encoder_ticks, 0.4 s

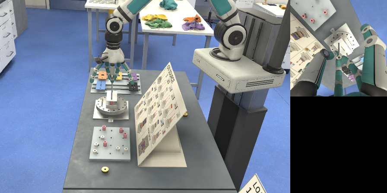R joints 12 30 105 0 45 96, 573 -105 197, 0 0 -100, -31 -95 0, 10, tips 0 -13 146, 89 -29 145, 8 11 146, -7 10 146, -89 -28 145. Torso joints 803. Base. Camera 911 1027 793, -35 -79 -50, -93 37 8
2181,2384,3247,2050,2559,3143,10,0,-13,146,89,-29,145,8,11,146,-7,10,146,-89,-28,145,803,0,0,2048

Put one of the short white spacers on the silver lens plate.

2181,2395,3249,2050,2546,3142,0,0,-4,142,89,-29,145,2,5,142,-1,3,141,-89,-28,145,803,0,0,2048
